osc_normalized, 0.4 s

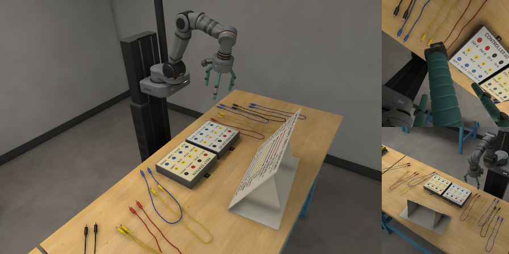R 491 -52 220, -21 4 -98, 97 -14 -21, 128. Base. Camera 1135 -1095 832, -52 65 -56, 80 59 -5

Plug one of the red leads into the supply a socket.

[0.011, -0.002, -0.405, 0.071, 0.094, 0.001, -0.22, 0.000, 0.000, 0.000]
